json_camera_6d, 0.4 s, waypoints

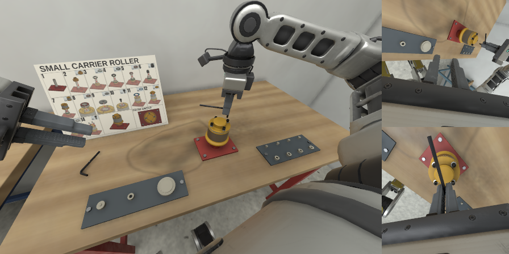R 110 -54 393, 0 71 70, 25 -68 69, 4. L -211 16 243, 63 28 73, 63 -73 -26, 23. Base. Camera 421, 0 -71 -70
{"right": {"position": [0.110, -0.054, 0.393], "rotation": [-0.968, -0.173, 0.182, 0.251, -0.678, 0.691], "gripper": 0.004}, "left": {"position": [-0.211, 0.016, 0.243], "rotation": [-0.459, -0.624, 0.632, 0.631, -0.730, -0.263], "gripper": 0.023}, "base": [0.000, 0.000, 0.000]}

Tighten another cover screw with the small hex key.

{"right": {"position": [0.116, -0.039, 0.384], "rotation": [-0.759, 0.455, -0.465, -0.651, -0.532, 0.542], "gripper": 0.000}, "left": {"position": [-0.210, 0.016, 0.243], "rotation": [-0.461, -0.623, 0.632, 0.630, -0.731, -0.261], "gripper": 0.023}, "base": [0.000, 0.000, 0.000]}
